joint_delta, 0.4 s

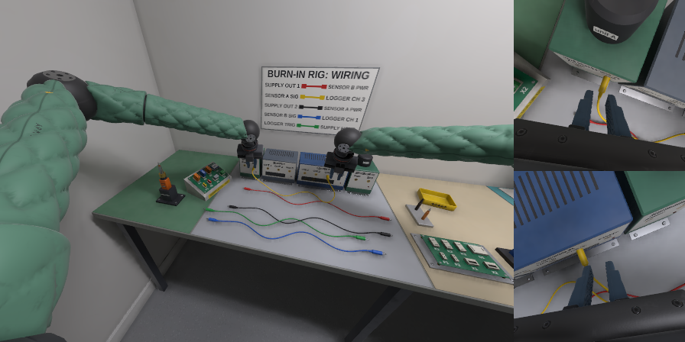R joints 106 39 -112 104 -101 70 -102, 845 -160 104, 34 -6 -94, -17 -98 0, 21. L joints 114 41 -122 104 83 -62 72, 852 218 104, 34 4 -94, 14 -99 1, 21. Torso joints 563. Base. Camera 152 22 541, 82 20 -54, 24 -97 0

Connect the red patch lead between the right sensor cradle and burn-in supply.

R523555477555498604797500 L521473478525505408817500 B500500500
